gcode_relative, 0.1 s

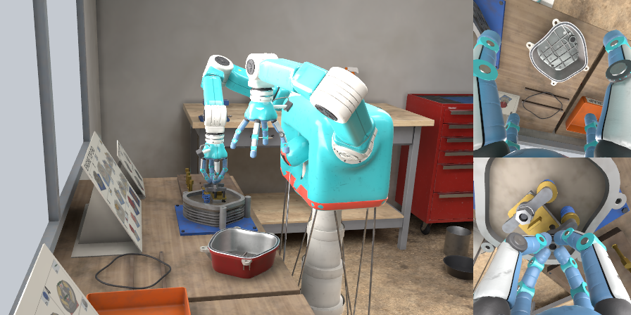R 379 -64 954, 0 1 -100, 11 -99 -1, 9, tips 0 -10 123, 12 0 124, 0 12 122, -11 0 123. L 299 241 1139, -1 1 -100, -90 43 1, 126, tips 0 73 123, 73 0 123, 0 -73 123, -73 0 123. Base. Camera 600 1528 1469, -18 -95 -26, -98 17 3

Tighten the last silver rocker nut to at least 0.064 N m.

T1 G91 G1 X0.0 Y0.0 Z0.0 A0.0 B0.0 C2.0 S0.0
T1 M100 (thumb) 0.0 -7.0 3.0
T1 M100 (index) 9.0 0.0 5.0
T1 M100 (middle) 0.0 8.0 5.0
T1 M100 (ring) -9.0 0.0 5.0
